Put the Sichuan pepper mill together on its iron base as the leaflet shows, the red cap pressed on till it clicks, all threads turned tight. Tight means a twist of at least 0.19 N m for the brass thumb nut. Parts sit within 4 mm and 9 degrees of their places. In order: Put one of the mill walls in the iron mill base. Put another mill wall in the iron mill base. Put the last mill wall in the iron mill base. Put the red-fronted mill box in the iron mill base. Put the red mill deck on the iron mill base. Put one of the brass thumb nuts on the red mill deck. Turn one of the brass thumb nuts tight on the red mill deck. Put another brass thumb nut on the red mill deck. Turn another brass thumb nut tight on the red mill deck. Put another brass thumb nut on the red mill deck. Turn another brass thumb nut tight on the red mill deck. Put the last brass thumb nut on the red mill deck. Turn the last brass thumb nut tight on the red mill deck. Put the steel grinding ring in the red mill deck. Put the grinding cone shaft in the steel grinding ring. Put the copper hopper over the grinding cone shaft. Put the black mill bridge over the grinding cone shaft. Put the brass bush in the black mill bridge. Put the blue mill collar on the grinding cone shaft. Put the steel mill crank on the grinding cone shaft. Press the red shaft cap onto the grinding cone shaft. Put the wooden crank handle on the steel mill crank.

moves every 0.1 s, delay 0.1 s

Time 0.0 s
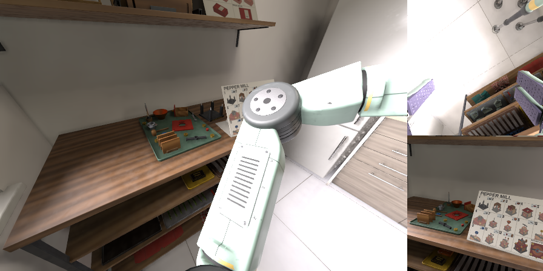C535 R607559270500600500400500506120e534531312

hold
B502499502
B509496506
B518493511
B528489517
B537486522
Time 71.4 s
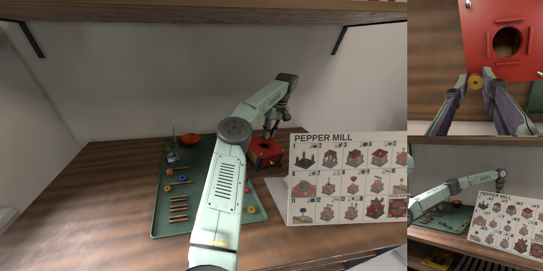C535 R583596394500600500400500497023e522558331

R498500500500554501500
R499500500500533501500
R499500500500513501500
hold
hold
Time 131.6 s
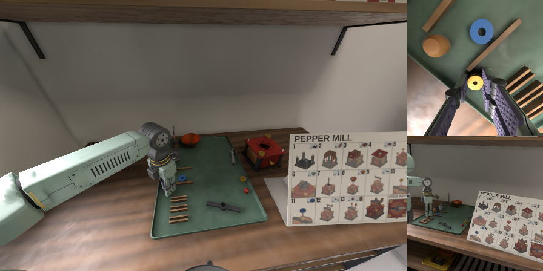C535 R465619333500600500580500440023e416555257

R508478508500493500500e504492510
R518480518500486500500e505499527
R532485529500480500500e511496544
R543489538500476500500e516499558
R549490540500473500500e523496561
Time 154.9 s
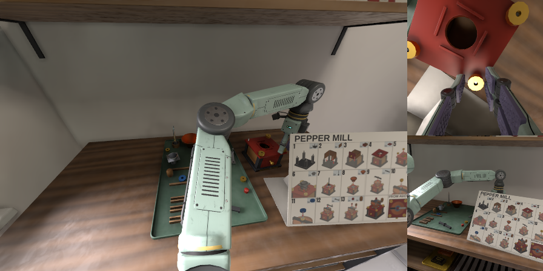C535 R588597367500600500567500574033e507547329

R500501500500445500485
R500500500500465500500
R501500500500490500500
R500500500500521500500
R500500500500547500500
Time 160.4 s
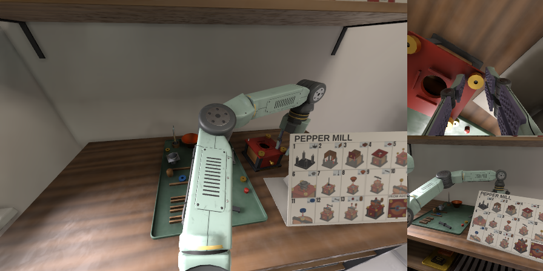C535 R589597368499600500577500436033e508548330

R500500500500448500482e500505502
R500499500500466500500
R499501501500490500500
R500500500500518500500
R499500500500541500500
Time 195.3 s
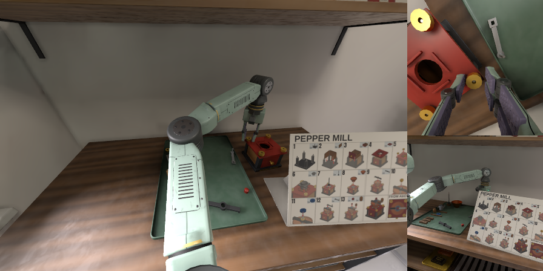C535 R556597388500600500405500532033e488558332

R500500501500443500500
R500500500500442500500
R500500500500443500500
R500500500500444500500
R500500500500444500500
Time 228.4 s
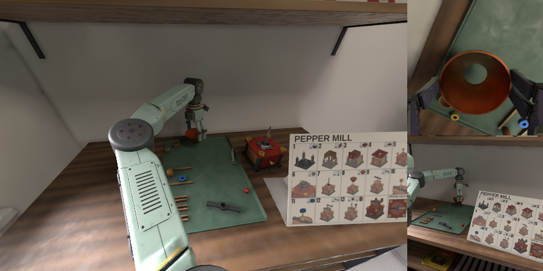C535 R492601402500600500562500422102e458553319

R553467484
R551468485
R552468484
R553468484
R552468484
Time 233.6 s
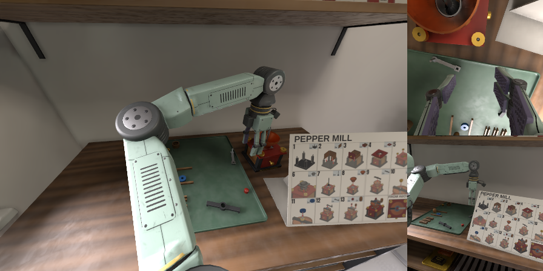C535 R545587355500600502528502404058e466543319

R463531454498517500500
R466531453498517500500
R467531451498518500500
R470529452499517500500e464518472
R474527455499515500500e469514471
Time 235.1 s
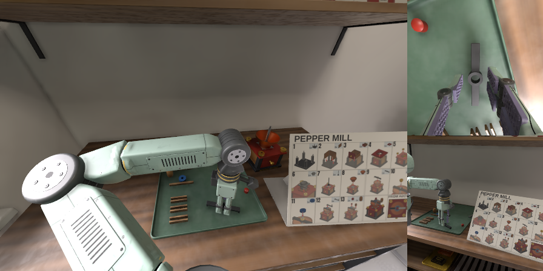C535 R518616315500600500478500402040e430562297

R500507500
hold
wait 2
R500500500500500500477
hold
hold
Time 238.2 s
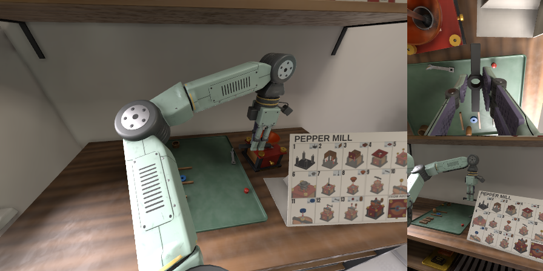C535 R550576352500600498507498400024e470541320

R540483546502492500500
R538489544502492499500
R529497535502494500500
R520502524502496500500
R510504513
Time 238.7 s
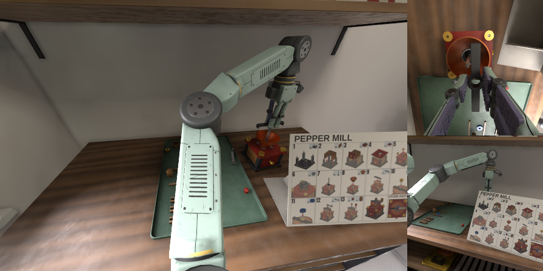C535 R570567374500600499521499402024e502540325

R503503505501499500500
hold
hold
hold
hold
R500504500
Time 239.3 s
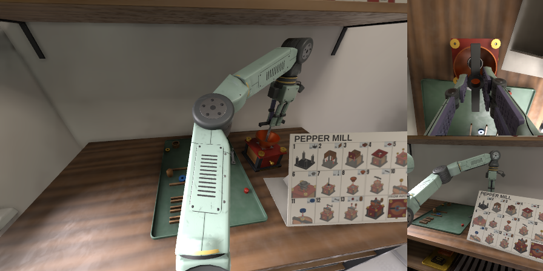C535 R573568377500600500523500403024e506540326

R500508501
R500513501
R500517500
R499521500
R499522500
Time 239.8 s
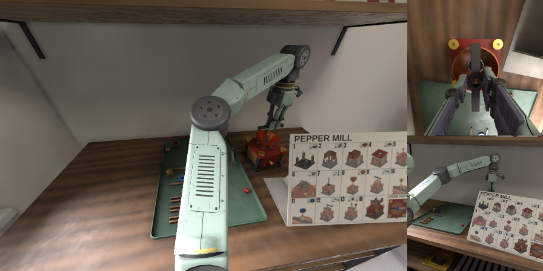C535 R573574378500600500523500403024e504543327

R500520500
R500516500
R500511499
R500507500
R500503500
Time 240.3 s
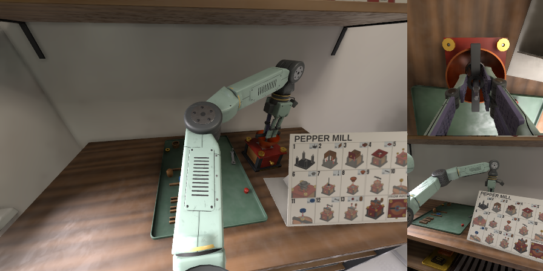C535 R573584378500600500523500403024e500547329

hold
hold
R500501500500500500514
hold
hold
hold
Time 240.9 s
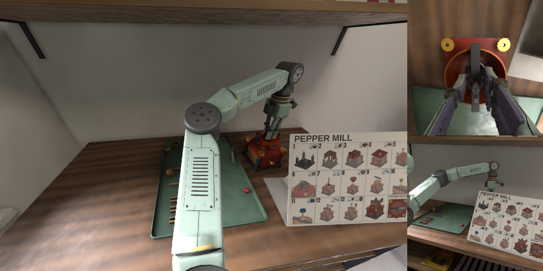C535 R573585378500600500523500403030e500547329

hold
hold
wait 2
R500487500
R499475500
R491476497
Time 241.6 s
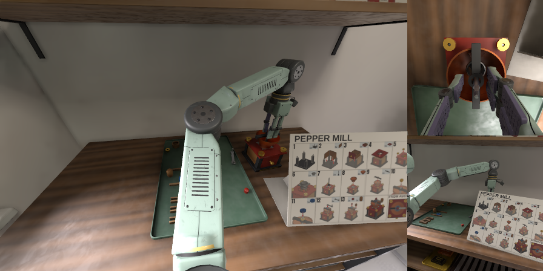C535 R573581378500600500523500403038e501546329

R481486494
R465496492499500501500
R453505490499500502500
R444511490
R440514491499500502500
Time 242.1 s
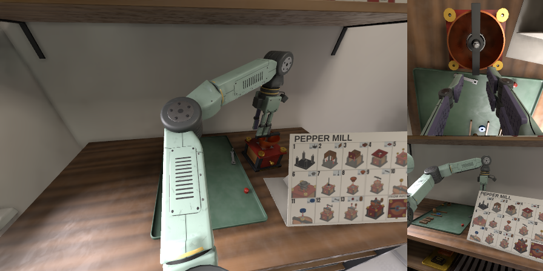C535 R556577374499600500523500403038e488543326

R440516494499500502500
R441518496499500502500
R441520499499500502500
R440521501498500502500
R442520504498500502500
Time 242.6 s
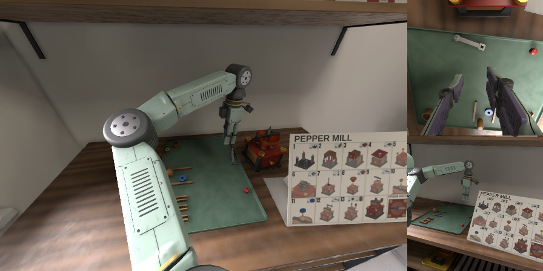C535 R523587372496600500523501403038e460546318

R441520506499500502500
R441520509500500502500
R442520511500500503500
R443520514499500503500
R444519516
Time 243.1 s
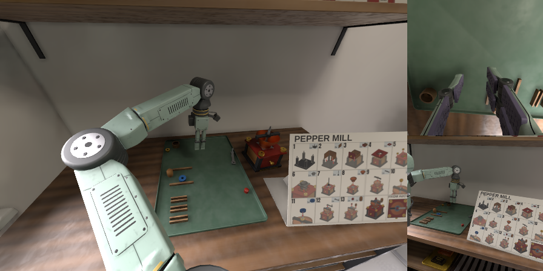C535 R492598376492600498523500403038e442554308

R444520519500500502500
R446519521500500502500
R449518522500500502500
R453517522500500502500
R462513518500500502500
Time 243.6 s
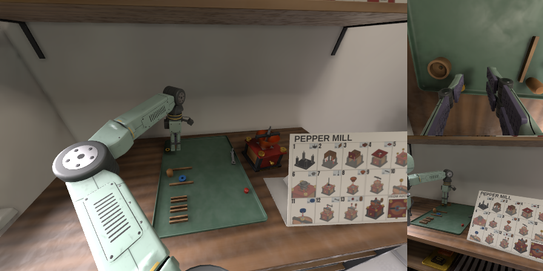C535 R462608387490599497523499403038e436560305

R475509513
R489504508501500502500
R497501503
hold
R500499500
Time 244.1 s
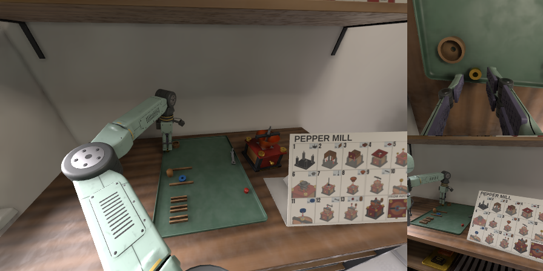C535 R453612391488599497523500403038e437563307

R500501500
R500507500
R500513500
R500514500
R501511500
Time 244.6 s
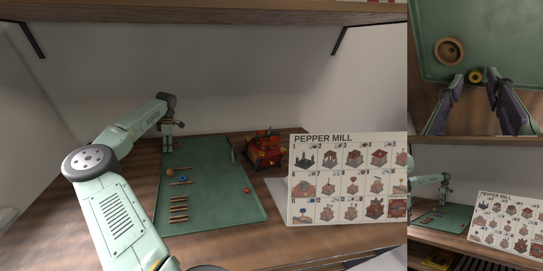C535 R453615391488599497523500403038e437564306

R500506500
hold
hold
hold
R501500500500500500476
hold
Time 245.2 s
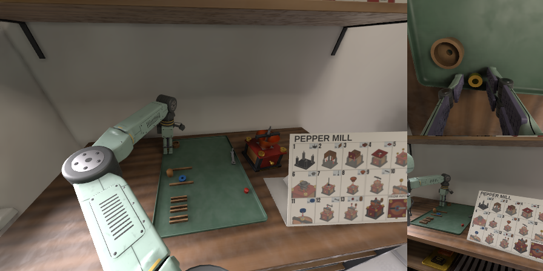C535 R453617391488599497523500403038e436565306

hold
hold
hold
hold
hold
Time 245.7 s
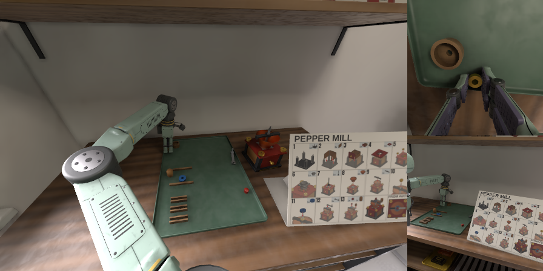C535 R453617391488599497523500403021e436565306

hold
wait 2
R500489500
R502478500
R512473498500503500500
R525474497500507500500
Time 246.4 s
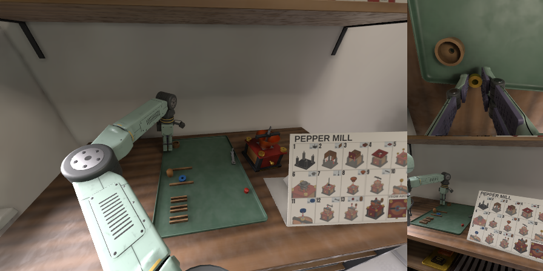C535 R453613391488599497523500403020e437563307

R542474496500511500500
R555477495500512500500
R561478494499512500500
R560478493499512500500
R561476493500513499500
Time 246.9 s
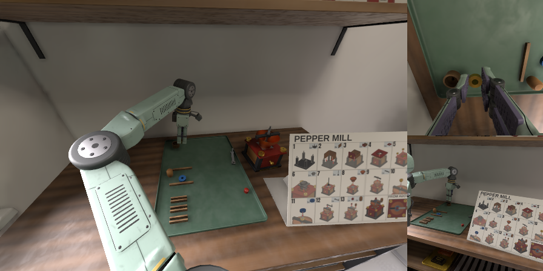C535 R477600389487599500505500400020e444556310

R560477493500513500500
R561477494500513500500
R562478494500513500500
R560478494500512499500
R560477494500513499500
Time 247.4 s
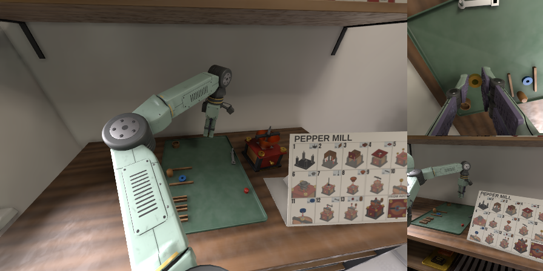C535 R510587385487599503480500402020e459549319

R561477493500513500500
R562478493500513500500
R562477494500513500500
R561477494500513500500
R560479494501512500500
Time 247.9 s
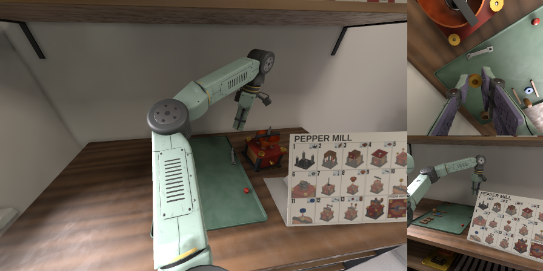C535 R543574382488599505457499410020e484543325

R555483494501511500500
R544490495501509499500
R531495496501506499500
R516498498500503500500
R505500500500501500500
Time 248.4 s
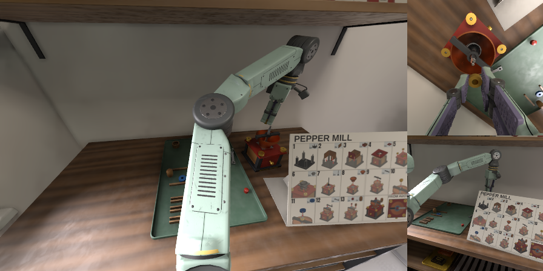C535 R570567379490599507442500419020e508540326

hold
hold
hold
R501500499
R503500498
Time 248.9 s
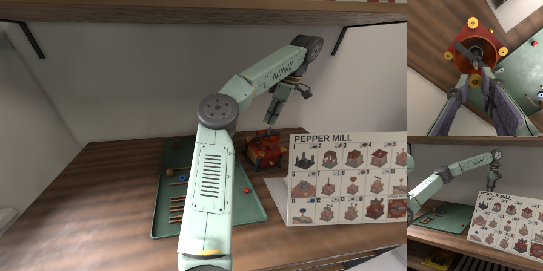C535 R571567379490599508441500419020e509540326

R504500497
R503500497
R502499497
R503500497
R503501498
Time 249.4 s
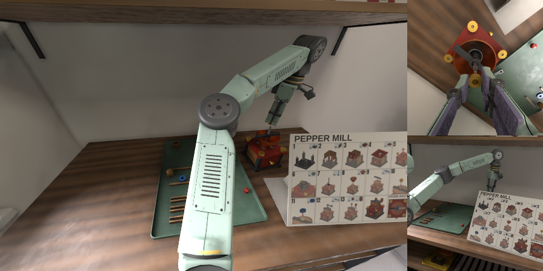C535 R573567377490599508441500419020e510540325

R501503499
R500504499
R500505500
R500505500
R500505500
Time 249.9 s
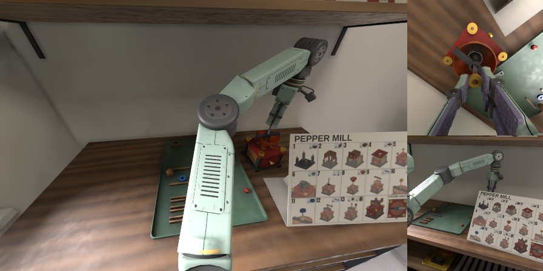C535 R573569377490599508441500419020e509541326

R500504500
R500505500
R500505500
R500505500
R500505500
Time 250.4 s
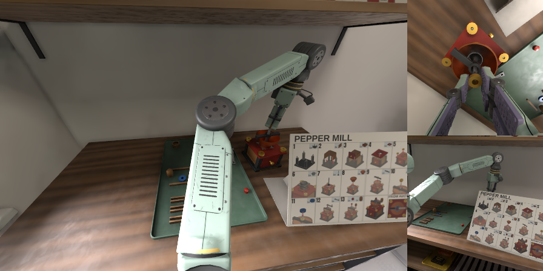C535 R573571377490599508441500419020e508542327

R500505500
R500505500
R500505500
R500505500
R500505500
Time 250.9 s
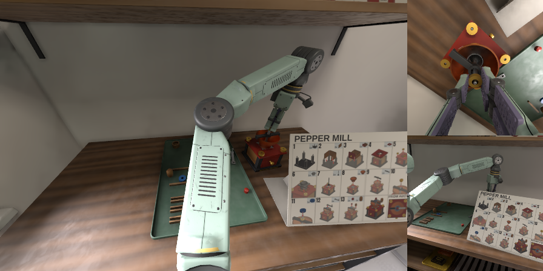C535 R573574377490599508441500419020e507543327

R500505500
R500504500
R500503500
R501504500
R501504501
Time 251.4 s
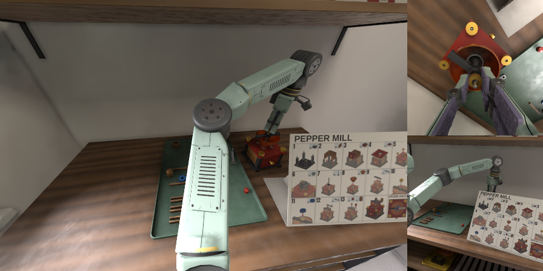C535 R573576377490599508441500419020e506544328

R500504501
R500504500
R500505499
R500505500
R500504500
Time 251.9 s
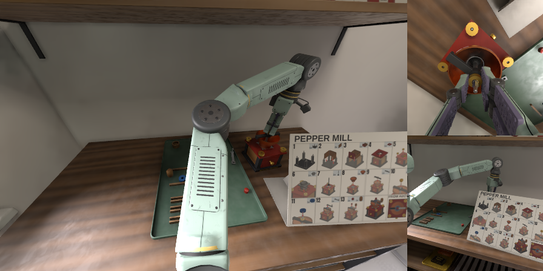C535 R573579377490599508441500419020e506545328

R500504500
R500504500
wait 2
R500500500
hold
R500500500500501500514
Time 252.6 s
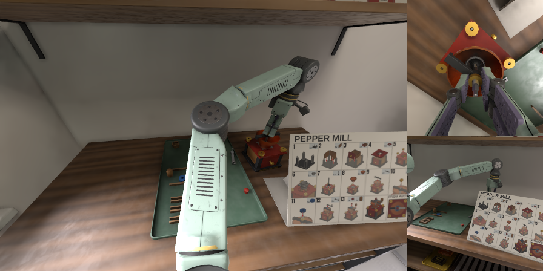C535 R573581377490599508441500419020e505546329

hold
hold
hold
hold
hold
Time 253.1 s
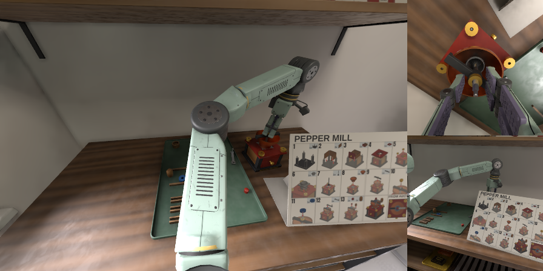C535 R573581377490599508440500420034e505546329

R500491500
R500482500
R500476500
R498476499500500500504
R490478497500503500500
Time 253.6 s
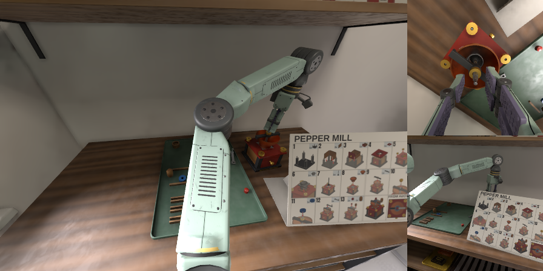C535 R573573377490599507440500420034e507543327

R477484493499507499500
R460495488499511499500
R447506485499514499500
R443517483498516499500
R442525482497517499500
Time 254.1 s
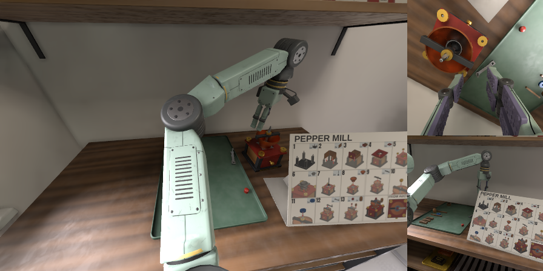C535 R555570371493599509427501432038e489541325

R443529483497516499500
R444529483497516499500
R443530482497517499500e441517474
R444530483497516499500e446517470
R443530482497516500500e449513464
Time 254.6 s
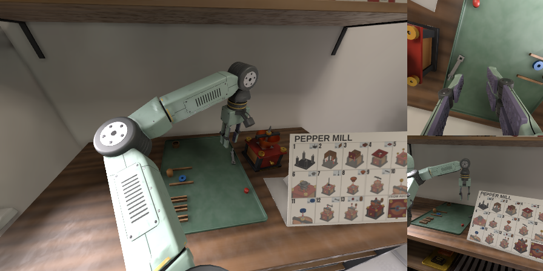C535 R524585362498600507409501458038e454551316

R443530483497516500500e454513462
R444529483497516500500e458508457
R444529483497516500500e462511456
R445528483497516500500e467518459
R449527484497515500500e474509459
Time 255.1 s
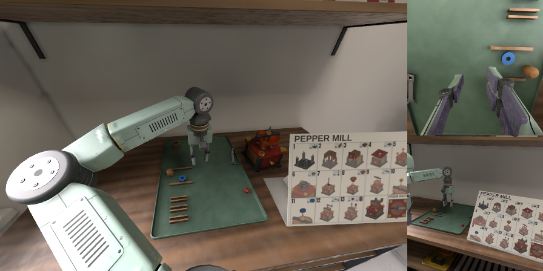C535 R493601352500600503401500487038e429558295

R461520488498511500500e483502467
R473513491498508501500
R486507495
hold
R500500500500500500500
